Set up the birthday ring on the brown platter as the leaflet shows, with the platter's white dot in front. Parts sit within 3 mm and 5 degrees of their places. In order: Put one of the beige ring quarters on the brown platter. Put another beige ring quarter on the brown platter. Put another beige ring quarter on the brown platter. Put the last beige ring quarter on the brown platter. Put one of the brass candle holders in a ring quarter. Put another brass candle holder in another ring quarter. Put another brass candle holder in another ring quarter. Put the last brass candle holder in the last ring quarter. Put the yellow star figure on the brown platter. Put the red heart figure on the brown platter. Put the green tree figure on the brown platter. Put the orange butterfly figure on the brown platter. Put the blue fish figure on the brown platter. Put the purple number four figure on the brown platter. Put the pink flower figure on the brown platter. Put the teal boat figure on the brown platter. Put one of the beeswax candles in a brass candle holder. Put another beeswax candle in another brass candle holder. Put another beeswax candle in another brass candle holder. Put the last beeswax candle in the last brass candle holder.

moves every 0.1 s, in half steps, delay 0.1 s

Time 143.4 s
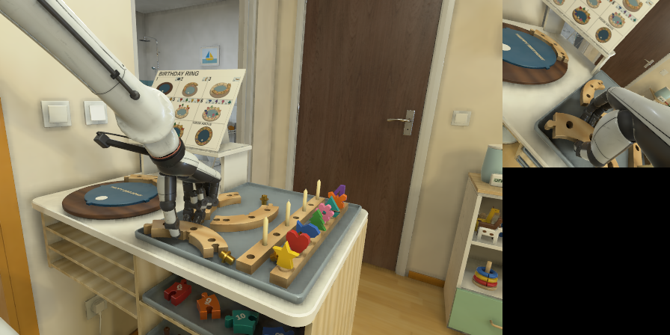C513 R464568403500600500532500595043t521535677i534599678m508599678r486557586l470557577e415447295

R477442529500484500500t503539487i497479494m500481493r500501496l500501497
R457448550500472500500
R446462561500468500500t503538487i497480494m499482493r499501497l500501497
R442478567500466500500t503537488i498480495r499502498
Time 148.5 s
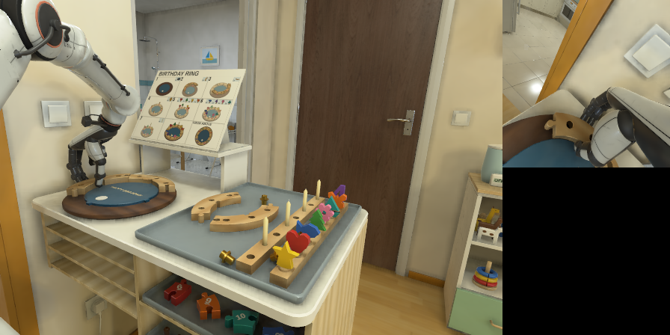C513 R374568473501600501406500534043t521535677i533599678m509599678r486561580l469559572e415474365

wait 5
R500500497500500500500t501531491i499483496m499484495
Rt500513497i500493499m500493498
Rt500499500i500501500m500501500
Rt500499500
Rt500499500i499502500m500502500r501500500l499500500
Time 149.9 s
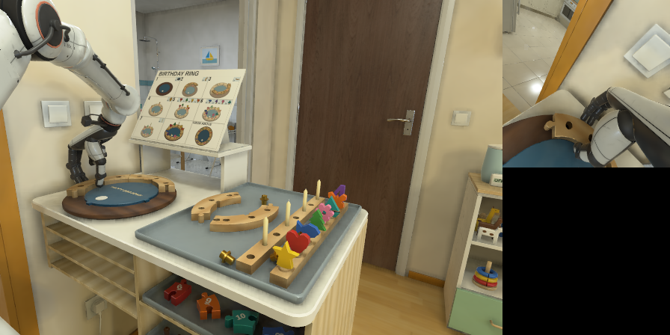C513 R374568473501600501406500534052t521531677i533604678m509604678r487561580l468559573e415474365

Rt500498500r499497509l501498505
Ri500499500l501498508
R502484496501500502500r500499507
R502466496t500501500r500500503l501499505
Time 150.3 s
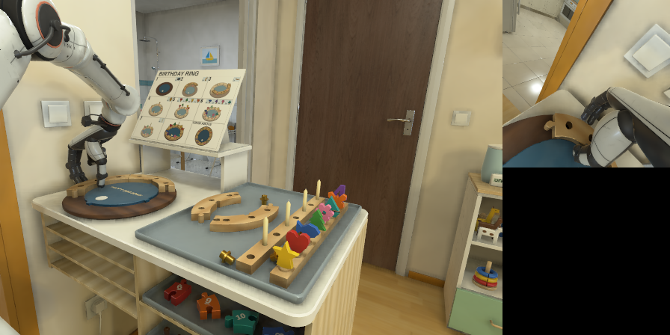C513 R374568473501600501406500534057t521527677i533605678m509605678r486557590l469556581e415474365

R516452491500502500500r500500503
R534452485500506500500
R563460474500508500500
R587470464500512500500
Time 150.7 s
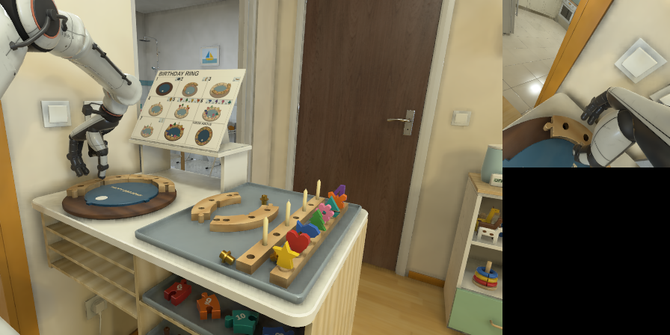C513 R377559472500600502407500536056t521528677i533605678m509605678r486557593l470555584e417470361

R601484459498514501500
R604494460497514500500
R604502460497512500500
R603504458497512500500
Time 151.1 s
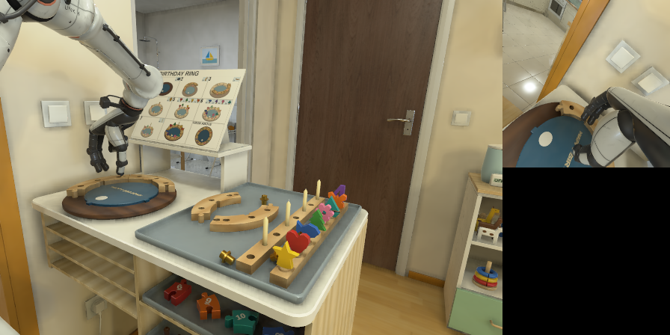C513 R398555464500600502411499545056t521528677i533605678m509605678r486557594l470555584e424462352

R603504458499514498500
R601504459499514498500
R604504460497512500500
R606506458496512498500
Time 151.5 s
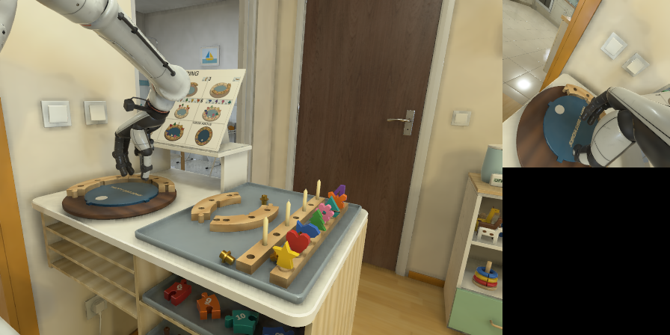C513 R420555455499600503416498554056t521528677i533605678m509605678r486557594l470555584e430458343

R606506458496514498500
R604504460497514500500
R604504460499514498500
R603504458498514497500
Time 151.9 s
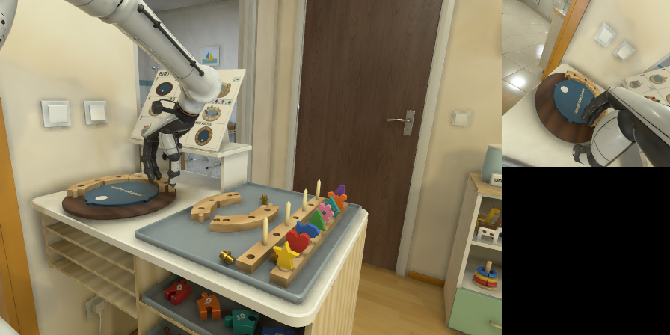C513 R443555447499600502422498562056t521528677i533605678m509605678r486557594l470555584e436457338

R602504461496512498500
R605504461497514500500
R607506460499514498500
R606506458499514498500
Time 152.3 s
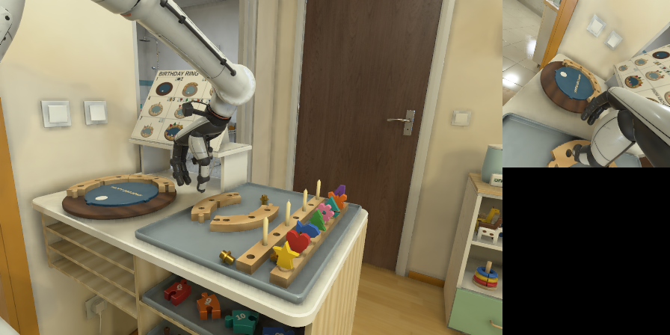C513 R465556438499600501429499570056t521528677i533605678m509605678r486557594l470555584e442457335

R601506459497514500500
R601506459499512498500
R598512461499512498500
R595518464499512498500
